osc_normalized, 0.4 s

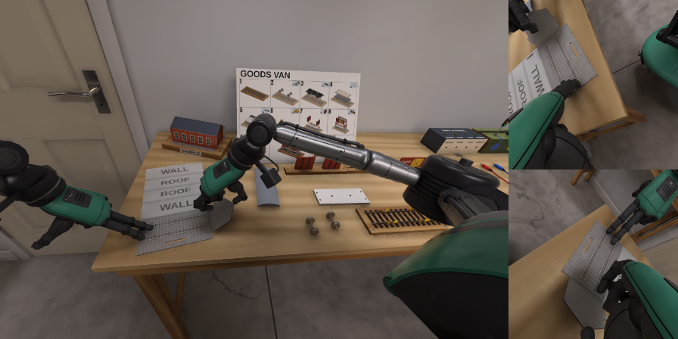R 458 -176 36, 8 -14 -99, 21 97 -13, 30, tips 16 15 107, 16 77 107, 6 44 74, -10 40 66, -21 39 59. L 509 107 16, 7 30 -95, 17 94 31, 96, tips 17 30 115, 26 -142 98, 3 -160 93, -8 -30 78, -19 -32 73. Base. Camera 135 -47 435, 65 -42 -63, -50 -87 7

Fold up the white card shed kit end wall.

[0.046, 0.205, 0.104, -0.281, 0.061, -0.001, 0.43, 0.000, 0.006, 0.001, 0.000, 0.000, 0.000, 0.000, 0.000, 0.000, 0.000, 0.000, 0.000, 0.000, 0.000, 0.000, 0.000, 0.000, 0.000, 0.000, 0.000, 0.000, -1.00, 0.000, 0.000, 0.000, 0.014, -0.011, -0.009, 0.012, -0.006, -0.003, 0.000, 0.000, 0.000, 0.000, 0.000, 0.000, 0.000, 0.000, 0.000]
